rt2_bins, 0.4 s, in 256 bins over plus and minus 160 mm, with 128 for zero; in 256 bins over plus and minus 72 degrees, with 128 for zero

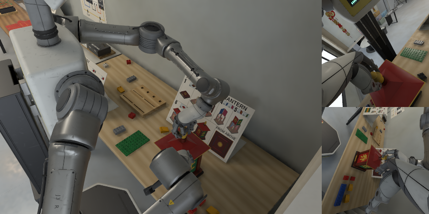R 288 -433 333, 42 -31 -85, 37 92 -15, 104, tips 9 -10 133, 25 112 135, 7 113 135, -11 113 131. L 420 -223 278, 0 -1 -100, 98 -21 0, 26, tips 15 -28 134, 27 -71 136, 6 -69 135, -11 -45 61. Base. Camera -26 -752 1031, 40 63 -67, 85 -53 1

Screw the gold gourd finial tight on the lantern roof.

0 128 128 128 128 128 128 0 128 128 128 128 128 128 128 128 128 128 128 128 128 129 128 128 128 113 187 127 144 133 130 117 131 128 120 131 128 128 129 128 128 128
